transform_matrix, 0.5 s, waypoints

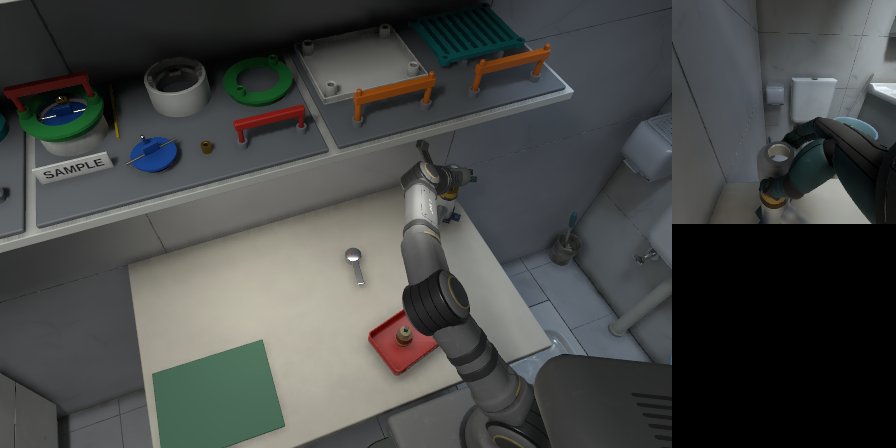R 621 -170 172, 63 -27 -73, -39 -92 0, 46, tips 13 11 105, 18 70 105, 3 70 105. Base. Camera -10 374 1053, 54 -21 -81, -34 -94 1
matrix: 0.673 -0.389 0.629 0.621 -0.285 -0.921 -0.265 -0.170 0.682 -0.001 -0.731 0.172; gripper: 0.046; thumb: 0.013 0.011 0.105; index: 0.018 0.070 0.105; middle: 0.003 0.070 0.105
base: 0.000 0.000 0.000

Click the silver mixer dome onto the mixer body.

matrix: 0.672 -0.388 0.631 0.626 -0.283 -0.922 -0.265 -0.180 0.684 0.000 -0.729 0.169; gripper: 0.032; thumb: 0.015 0.036 0.099; index: 0.017 0.054 0.103; middle: 0.003 0.059 0.103
